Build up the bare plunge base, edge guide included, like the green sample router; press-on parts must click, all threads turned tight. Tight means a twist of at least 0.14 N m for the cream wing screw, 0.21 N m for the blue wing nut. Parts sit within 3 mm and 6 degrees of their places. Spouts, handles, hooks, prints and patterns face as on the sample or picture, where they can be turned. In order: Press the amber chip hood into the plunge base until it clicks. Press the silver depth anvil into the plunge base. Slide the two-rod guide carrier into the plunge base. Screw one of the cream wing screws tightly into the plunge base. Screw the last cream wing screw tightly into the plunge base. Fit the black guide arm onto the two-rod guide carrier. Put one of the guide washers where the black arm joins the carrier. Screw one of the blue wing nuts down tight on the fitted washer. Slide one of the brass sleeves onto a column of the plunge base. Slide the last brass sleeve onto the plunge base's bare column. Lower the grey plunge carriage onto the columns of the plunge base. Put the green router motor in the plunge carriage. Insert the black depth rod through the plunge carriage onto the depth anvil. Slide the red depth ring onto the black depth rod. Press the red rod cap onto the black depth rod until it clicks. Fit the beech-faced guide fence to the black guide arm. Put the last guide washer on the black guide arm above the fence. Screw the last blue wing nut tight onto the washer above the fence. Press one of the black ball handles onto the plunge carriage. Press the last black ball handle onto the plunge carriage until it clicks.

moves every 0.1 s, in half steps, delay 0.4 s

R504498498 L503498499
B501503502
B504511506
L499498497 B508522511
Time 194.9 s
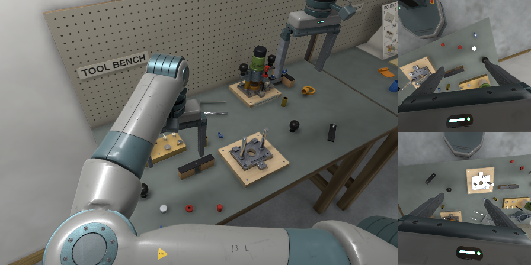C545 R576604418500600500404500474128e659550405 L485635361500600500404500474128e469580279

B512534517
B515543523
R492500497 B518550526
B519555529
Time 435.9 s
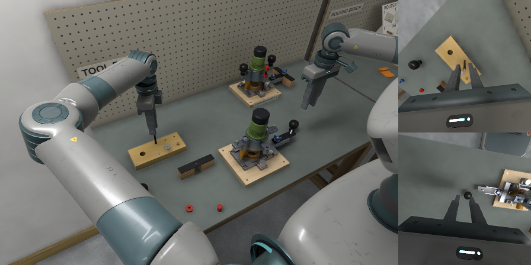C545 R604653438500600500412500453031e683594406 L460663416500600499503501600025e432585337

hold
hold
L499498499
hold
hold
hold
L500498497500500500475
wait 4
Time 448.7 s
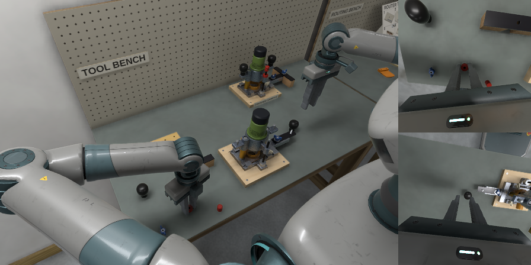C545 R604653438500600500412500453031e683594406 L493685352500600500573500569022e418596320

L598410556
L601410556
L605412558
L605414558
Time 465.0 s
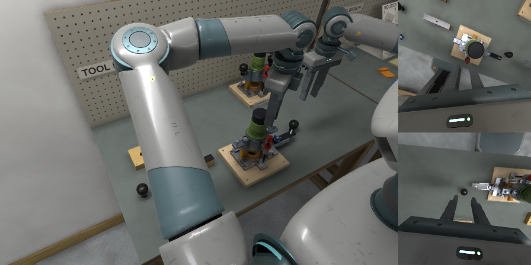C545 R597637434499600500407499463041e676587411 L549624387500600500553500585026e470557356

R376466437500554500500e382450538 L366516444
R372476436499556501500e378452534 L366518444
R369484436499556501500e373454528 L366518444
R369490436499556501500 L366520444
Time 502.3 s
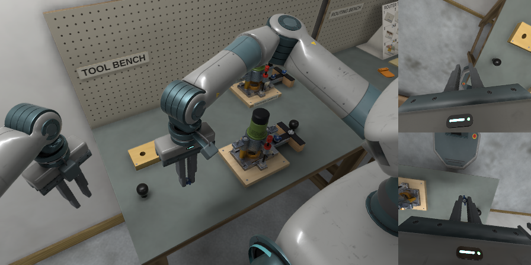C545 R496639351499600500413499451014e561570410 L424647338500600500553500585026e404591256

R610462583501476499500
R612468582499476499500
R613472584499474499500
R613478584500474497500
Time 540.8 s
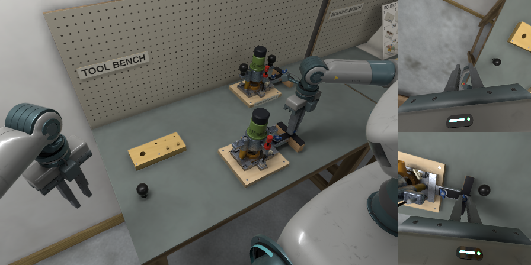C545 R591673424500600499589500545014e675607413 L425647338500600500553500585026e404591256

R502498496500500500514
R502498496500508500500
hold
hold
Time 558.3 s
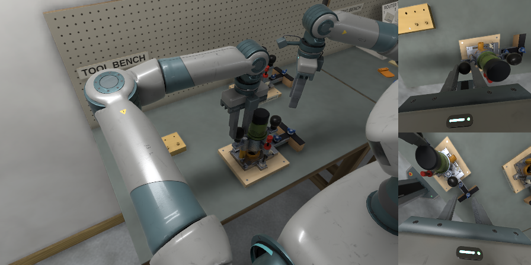C545 R581634421500600500528500596047e662589419 L533645394500600500588500547036e457580356

L500512497
L499512496
L499512496
L497514497
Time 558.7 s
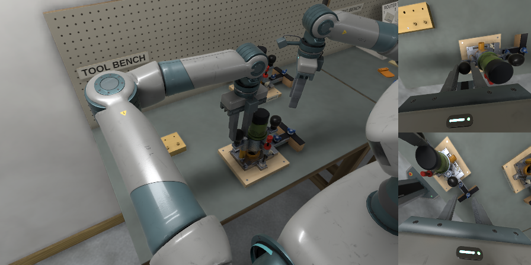C545 R581634421500600500528500596047e662589419 L533647394500600500588500547036e457581357

L499518499
L499524499
L499528499
L497532497
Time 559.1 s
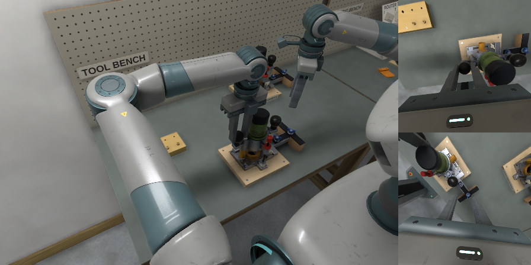C545 R581634421500600500528500596047e662589419 L533649394500600500588500547036e456582357

L497536497
L499538499
L499500501500500500500
L499500499
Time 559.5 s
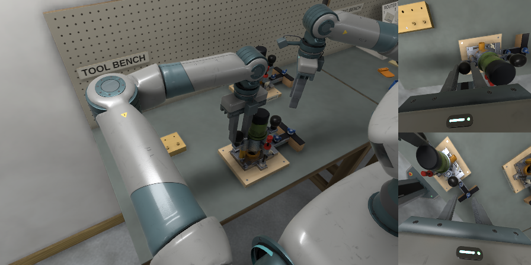C545 R581633421500600501528500596047e662589419 L533649394500600500588500547036e457583357

hold
hold
hold
hold
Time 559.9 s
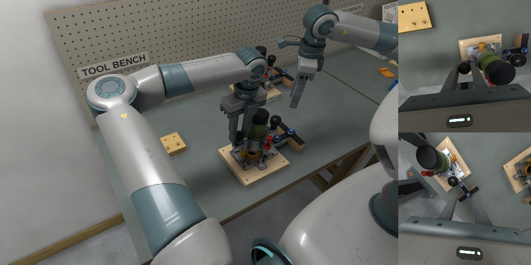C545 R581634421500600501528500596047e662589419 L533649394500600500588500547036e457583357

hold
L499500499500500500510
L500500497500500500509
hold
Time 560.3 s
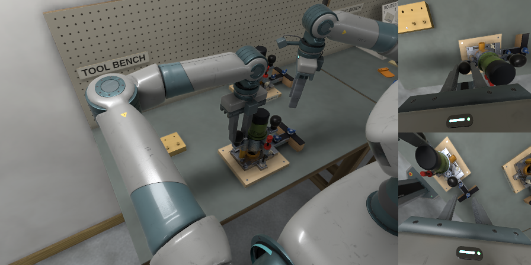C545 R581634421500600500528500596047e662589419 L533649394500600500588500547036e456583357

L500488494
L499474496
L499462496
L499460496
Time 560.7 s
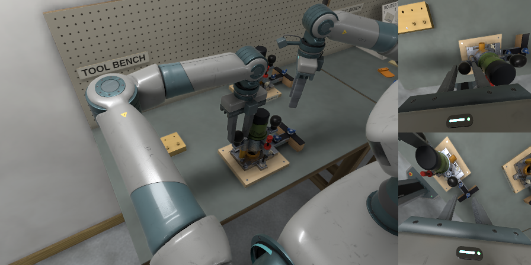C545 R581634421500600500528500596047e662589419 L533649394500600500588500547045e457583357

L499468496
hold
hold
hold
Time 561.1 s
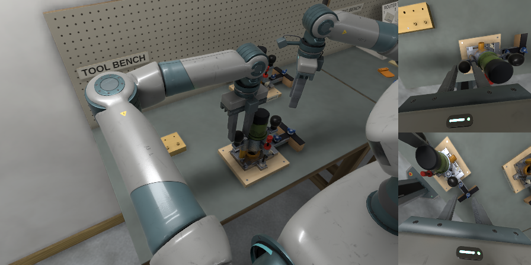C545 R581634421500600500528500596047e662589419 L533646394500600500588500547045e457581357

hold
L500498497500500500460
L500498497500500500460
L500498497500500500471
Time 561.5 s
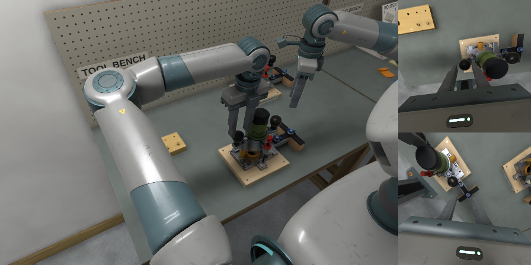C545 R581634421500600500528500596047e662589419 L533642394500600500588500547045e457579356

hold
L499500499
L499508499
L497516497
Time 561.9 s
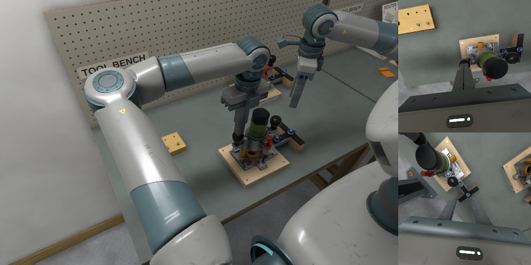C545 R581634421500600500528500596047e662589419 L533642394500600500588500547000e457579356

L499520496
L499524496
R499500499 L499528496
L499532496
hold
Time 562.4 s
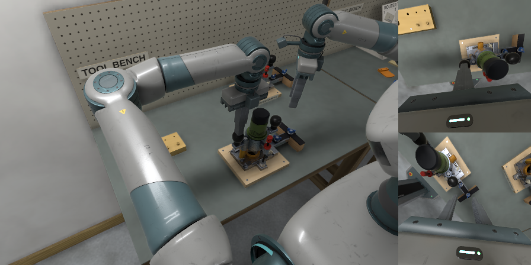C545 R581634421500600500528500596047e662589419 L533643394500600500588500547000e457580356

hold
L499538499
L500544497
hold
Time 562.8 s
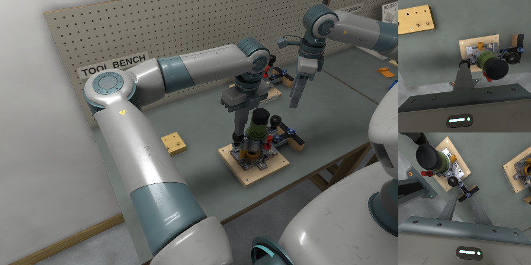C545 R581634421500600501528500596047e662589419 L533643394500600501588500547000e457580356

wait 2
L500528497
L500512497
L502484493e500486497
L505454487e502466493
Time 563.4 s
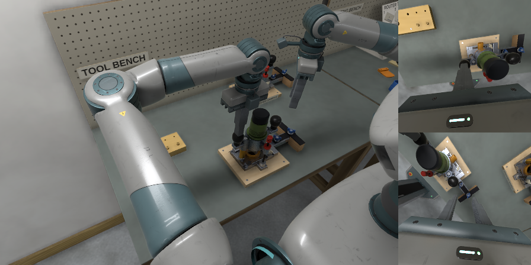C545 R581634421500600501528500596047e662589419 L533643394500600501588500547000e457580357

L509422478
L512402469
L514406468
L512422472
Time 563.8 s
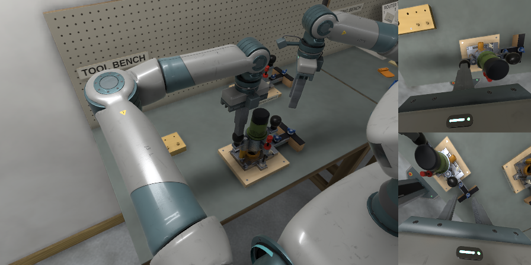C545 R581634422500600500528500596047e662589419 L533642394500600499588501547000e457579356

L511444476
L508460482
L505478485
L502488490
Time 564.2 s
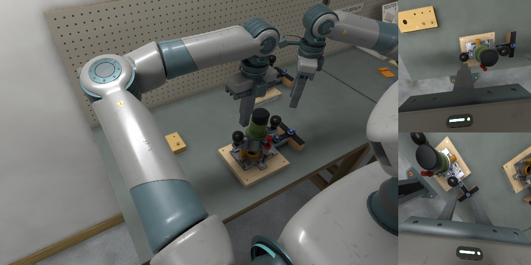C545 R581633421500600501528500596047e662589419 L535629390500600500588500547000e458571355

hold
hold
hold
hold
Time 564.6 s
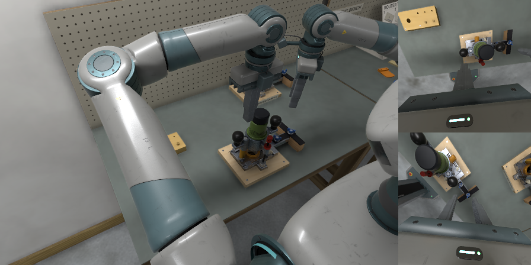C545 R581634421500600500528500596047e662589419 L536622387500600500588500547000e459567354

hold
L499500496
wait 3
L499500496500500500540
L499498496500500500540
L499498496501500499540
L497498497501500499533
hold
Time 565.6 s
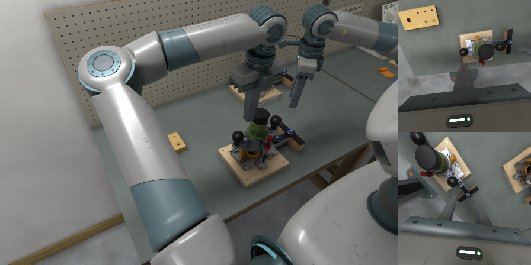C545 R581634421500600500528500596047e662589419 L536622387500600500588500547007e459566354

hold
hold
hold
hold
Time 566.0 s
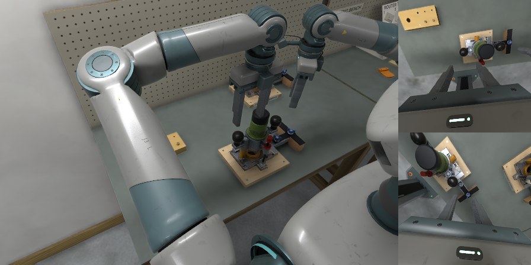C545 R581634421500600500528500596047e662589419 L536622387500600500588500547071e459567353

hold
L500498497
hold
hold
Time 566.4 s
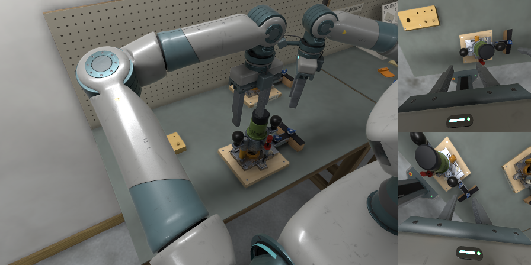C545 R581634421500600500528500596047e662589419 L536622387500600500588500547071e459567353

hold
hold
hold
hold
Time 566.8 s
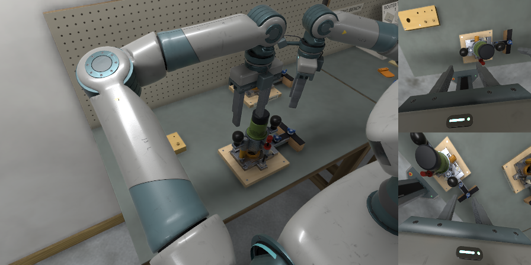C545 R581634421500600500528500596047e662589419 L536622387500600500588500547071e459567353

done
